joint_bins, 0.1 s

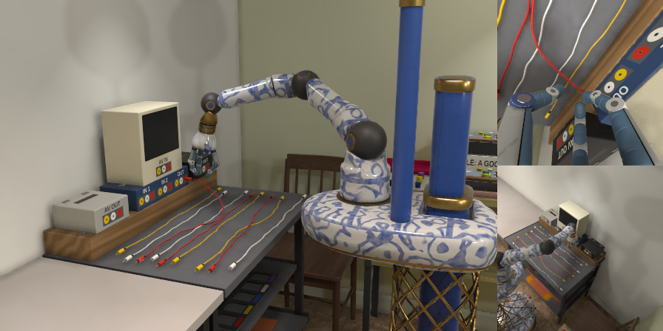R joints -133 -65 -114 75 -63 63 17, 670 -127 129, 24 1 -97, 97 7 24, 22, tips 0 -34 147, 9 6 147, -10 6 146. Torso joints 544. Base. Camera -202 1466 608, 38 -89 -25, -92 -39 -2

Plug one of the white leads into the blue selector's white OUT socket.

143 137 133 144 128 120 132 39 128 128 128 128 128 128 128 128 128 128 128 128 128
